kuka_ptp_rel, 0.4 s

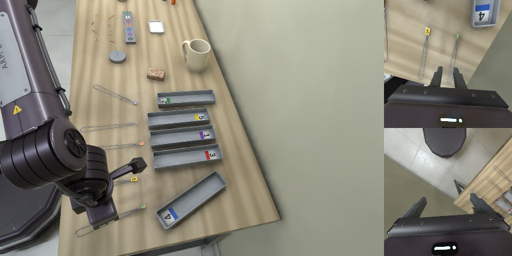R joints 156 -1 -137 102 -29 56 -164, 442 1 289, 0 0 -100, 0 100 0, 110. L joints 94 11 -120 45 -72 24 10, 638 170 56, -1 -1 -100, 90 -44 -1, 27. Torso joints 698. Camera 824 121 623, -24 52 -82, 79 59 14

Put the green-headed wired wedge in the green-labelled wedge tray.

R: PTP_REL {A1 0.24, A2 0.12, A3 -0.04, A4 -0.09, A5 -0.04, A6 0.34, A7 -0.13}
L: PTP_REL {A1 -0.57, A2 -4.58, A3 -3.39, A4 -6.54, A5 0.45, A6 4.18, A7 -2.83}
SET_torso({t1 -2.5})
